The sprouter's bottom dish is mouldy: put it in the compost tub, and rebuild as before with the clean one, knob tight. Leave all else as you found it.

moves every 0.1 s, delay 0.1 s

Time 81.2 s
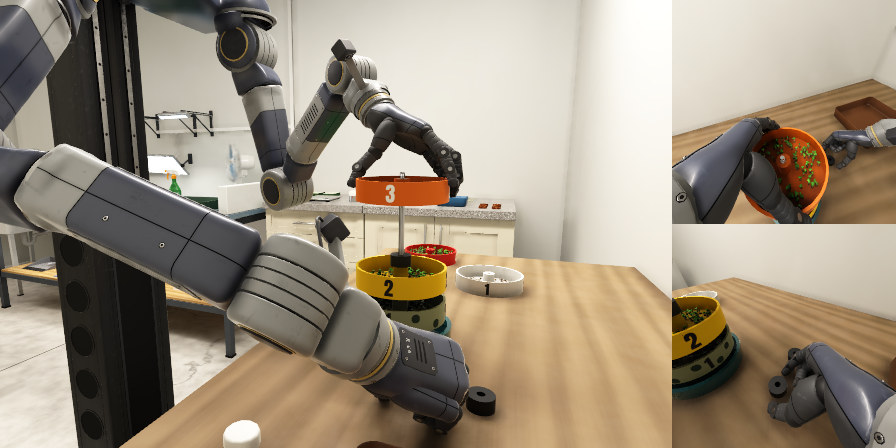C509 R520563353500581559600500500029t516516625i515577626m507543573r490541565l479540558e421499332 L522507394483588456407500537096t516523617i521383617m504383619r487387618l472393601e470516475

L508460505500504500500t496498500m501506502r502507502
Rt499498500i500501500l500499501 L517466509500508500500
Rt499500500 L530479514500512500500
R499500501t498501500i500499500 L539492519500516500500
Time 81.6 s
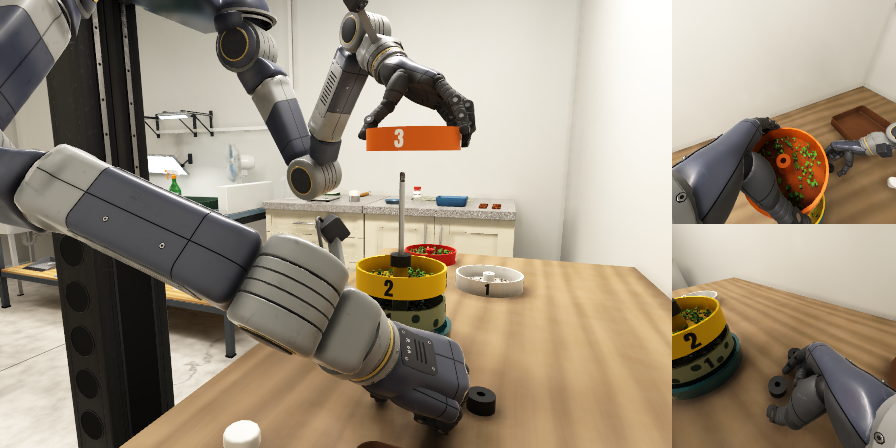C509 R520563353500581559600500500034t515513624i515580625m507543574r490540566l478539560e421499332 L527491396479588458411500545096t515524616i521383617m504383620r488387618l472393601e486509470

R499495501t498502500i500498500 L543498521500517500500
R499488501t498503500i500497500 L543501521500517500500t496499500i499509504
R499477501t500503500i500497500 L543507521500517500500
R498468502t501503500 L541514520499515500500
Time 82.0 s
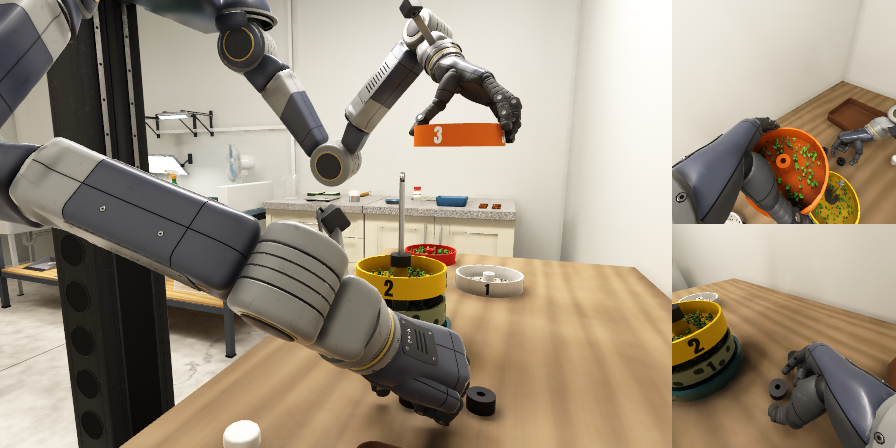C509 R520560353500581559600500500031t514515624i515578625m507543574r490540566l478539560e420498332 L546491406468588465426499567096t515525616i521383618m504384620r488387618l472393601e497502473

R494462506500504500500e484488487 L534526517499510499500
R489457511500508500500e477487486 L526538514500506499500
R485454514500510500500e473487488 L516545509500501499500
R484452517501511500500e475487490 L508549505500496499500t499498501i499507503m501504501
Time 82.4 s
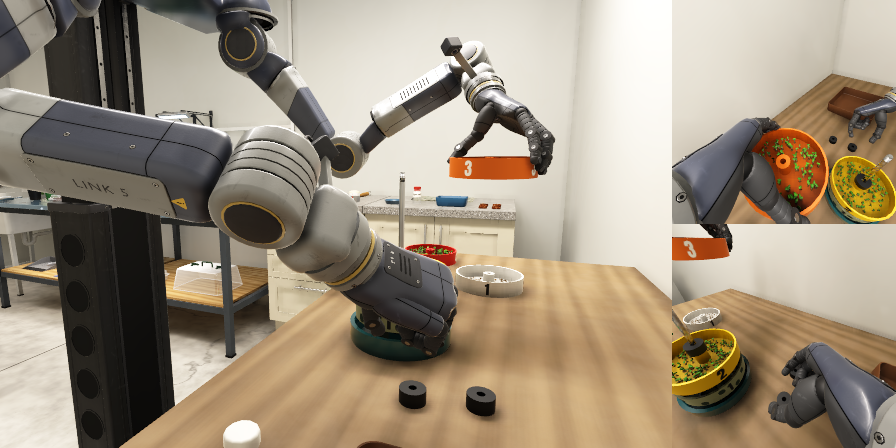C509 R517542356505581558600500492028t514517624i515576625m507543574r490540566l478539560e412494326 L560505412464588469436500577096t514525615i521383618m504384620r488387618l472393601e502498476

R486453523501512500500 L504551504501494499500
R490458529501513500500 L503551504500493500500
R498470537501512500500 L503551503500493500500
R507483543500510500500 L503550503500494499500
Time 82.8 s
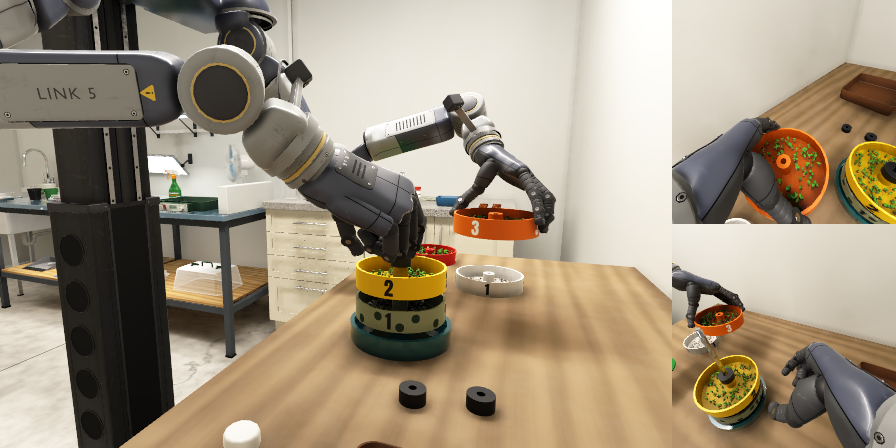C509 R512523366516581556596500473028t515517624i515576625m507543574r490540566l478539560e403490323 L562528414466588466429500571096t515525616i521383618m504384620r488387618l472393601e495504477

R512494542500507500500 L502544503500495499500
R513501536500505500500 L502537502500495500500
R509502526500503500500 L501525501500496500500
R504501516500502500500 L499515501
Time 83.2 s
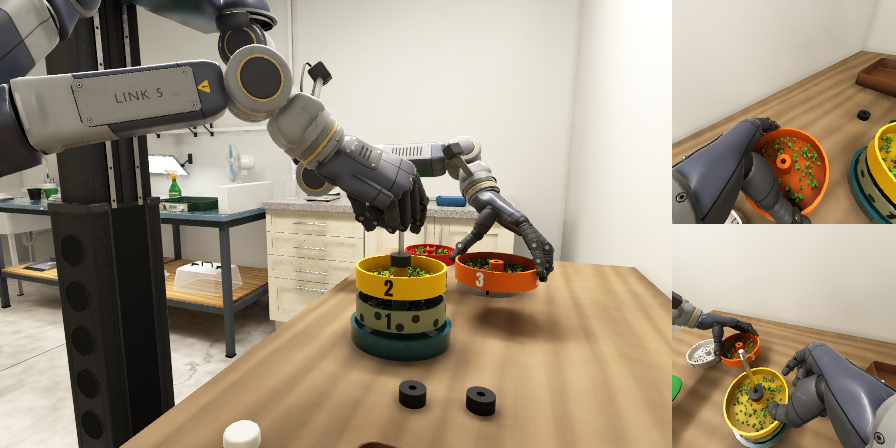C509 R518521383521581555593500464028t515517624i515576625m507543574r490540566l478539560e411498331 L564546415469588464424500565096t515525616i521383618m504384620r488387618l472393601e489508477

R501501507 L499505500
hold
L499498500
hold
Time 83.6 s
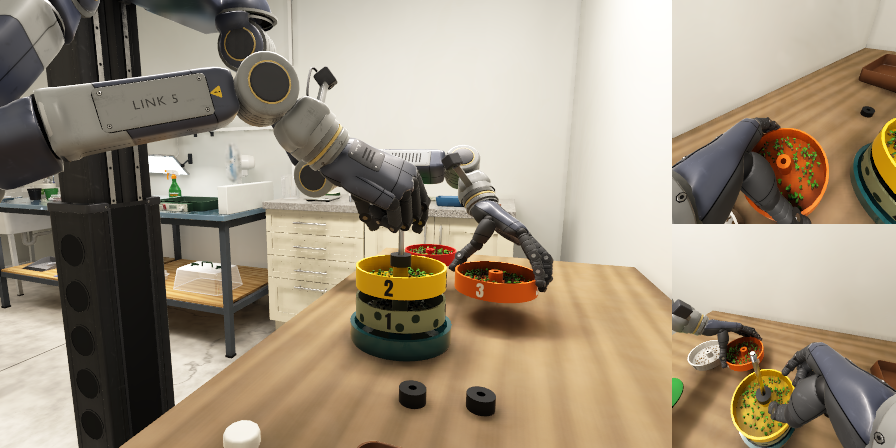C509 R518522386522581554593500463028t515517624i515576625m507543574r490540566l478539560e414501334 L564549414469588464424500564096t515525616i521383618m504384620r488387618l472393601e488508477

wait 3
L499498500
hold
Lt499498501i498507503r500506502
hold
hold
